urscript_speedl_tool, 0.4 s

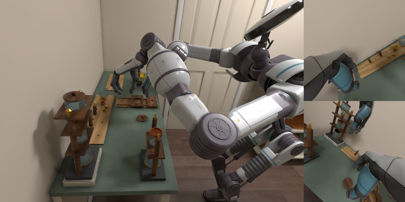R 56 478 955, -1 100 0, -97 -1 -25, 78, tips 21 9 153, 34 107 154, 9 107 154. L -97 392 798, 1 100 -1, 100 -1 9, 32, tips 21 -32 153, 34 -84 154, 9 -85 155. Base. Camera 679, 4 49 87, 100 -8 0

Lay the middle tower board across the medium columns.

speedl(in_tool([-0.213, -0.052, 0.098, -0.01, -0.01, 0.19]), a=5) # right
rq_move(87) # right
set_thumb([0.000, 0.000, 0.000]) # right
set_index([0.000, 0.000, 0.000]) # right
set_middle([0.000, 0.000, 0.000]) # right
speedl(in_tool([0.175, -0.125, 0.089, 0.00, 0.01, -0.12]), a=5) # left
rq_move(185) # left
set_thumb([0.000, 0.000, 0.000]) # left
set_index([0.000, 0.000, 0.000]) # left
set_middle([0.000, 0.000, 0.000]) # left
set_base([0.000, 0.000, 0.000])
